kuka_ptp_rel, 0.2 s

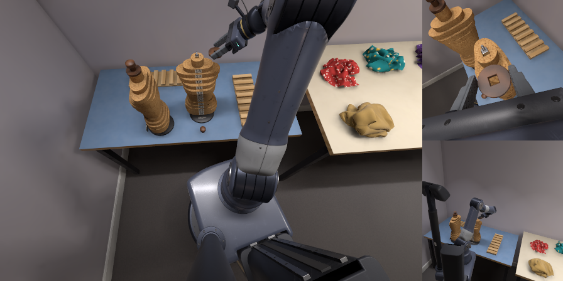R joints 28 34 82 50 73 -108, 551 -79 427, 35 65 -68, 88 -48 -1, 55. Torso joints 573. Base. Camera -2 133 876, 40 -14 -91, -33 -94 0

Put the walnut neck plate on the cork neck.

PTP_REL {A1 -4.79, A2 -0.23, A3 -3.13, A4 -0.52, A5 0.99, A6 3.60}
GRIP(44.9)
